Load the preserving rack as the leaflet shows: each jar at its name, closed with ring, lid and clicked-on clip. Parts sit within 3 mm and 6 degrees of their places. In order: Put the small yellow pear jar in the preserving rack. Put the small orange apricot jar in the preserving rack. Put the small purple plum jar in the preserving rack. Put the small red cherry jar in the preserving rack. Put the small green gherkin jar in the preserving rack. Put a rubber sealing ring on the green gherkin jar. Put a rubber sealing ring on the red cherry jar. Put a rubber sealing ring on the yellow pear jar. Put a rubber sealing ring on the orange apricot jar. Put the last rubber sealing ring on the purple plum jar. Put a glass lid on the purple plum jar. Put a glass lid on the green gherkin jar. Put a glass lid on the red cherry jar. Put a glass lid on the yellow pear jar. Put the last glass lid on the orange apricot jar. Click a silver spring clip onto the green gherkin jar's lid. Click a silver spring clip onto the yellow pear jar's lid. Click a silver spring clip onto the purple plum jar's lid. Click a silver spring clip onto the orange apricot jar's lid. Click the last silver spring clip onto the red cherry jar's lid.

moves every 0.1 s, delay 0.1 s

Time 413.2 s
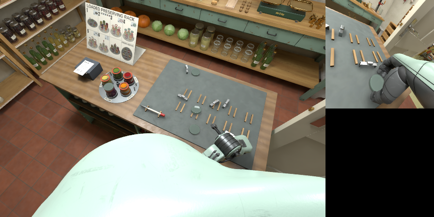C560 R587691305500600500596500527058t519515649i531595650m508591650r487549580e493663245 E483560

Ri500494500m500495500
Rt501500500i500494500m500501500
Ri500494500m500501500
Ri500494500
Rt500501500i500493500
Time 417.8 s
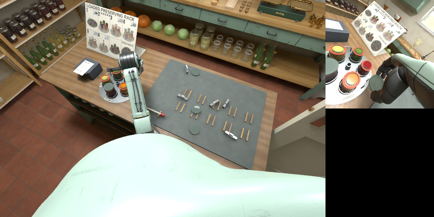C560 R458666402500600498497502600051t519517649i531587650m508587650r487551568e484649298 E483560

R456495534501487501500
R457496534501487501500
R457497534501487501500
R461500531501489501500
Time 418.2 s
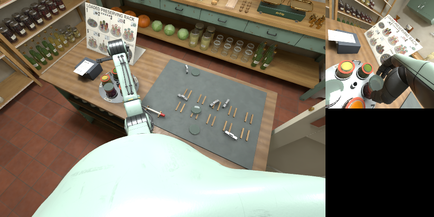C560 R439665417500600498477502597051t519517649i531587650m508587650r487551568e476638311 E483560

R466502526501490501500
R477507518501493502500
R488510511502496502500
R496508505502498501500
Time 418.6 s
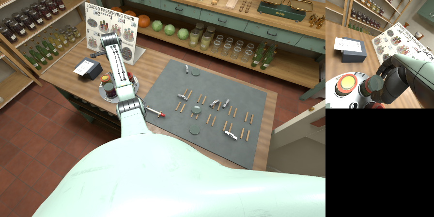C560 R427667426500600497465502594051t519517649i531587650m508587650r487551568e470626322 E483560

hold
hold
hold
R500506500500500500500
